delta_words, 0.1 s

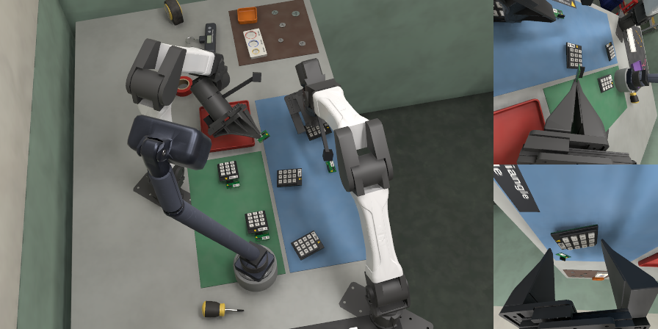R 85 1286 980, -3 86 51, -95 14 -29, 75. L -73 1225 917, 56 57 -59, -31 -52 -80, 1. Camera 1316, -7 83 56, 100 8 0

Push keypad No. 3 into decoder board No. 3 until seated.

R left 1 down 9 near 1 tipaway 0 L right 0 tipaway 0 close 1
